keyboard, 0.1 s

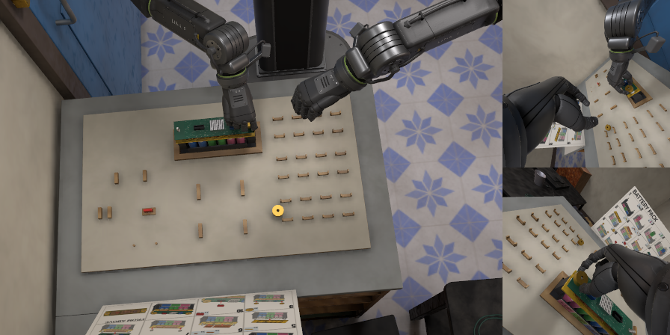R -78 1248 530, 0 100 0, 20 0 -98, 7, tips 5 26 104, 22 52 106, 6 38 58, -8 35 52, -18 33 47. L 49 1081 482, -12 98 -13, 96 15 23, 13, tips 12 -21 105, 13 -57 105, 6 -37 62, -8 -34 55, -18 -32 50. Base. Camera 1364, -5 95 32, 100 6 0

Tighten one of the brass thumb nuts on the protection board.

R> x7 thumb 2 0 0 index -1 0 0 L> x1
